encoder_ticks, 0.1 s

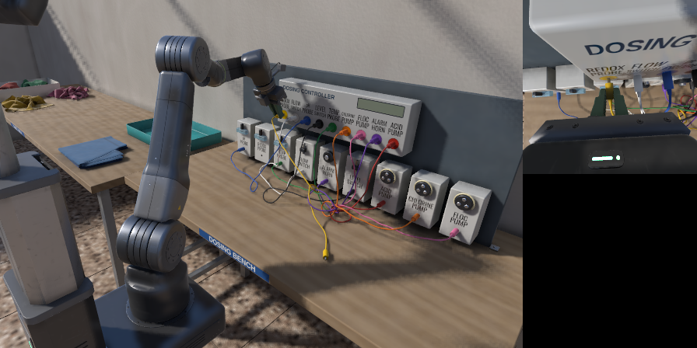R joints -27 35 58 -16 60 32, 708 200 263, 51 0 -86, 0 -100 0, 13. Torso joints 395. Base. Camera -241 -637 615, 65 63 -43, 70 -71 1
1742,2448,2704,1868,2732,2408,13,395,0,0,2048

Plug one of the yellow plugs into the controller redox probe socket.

1747,2464,2679,1872,2739,2400,0,395,0,0,2048
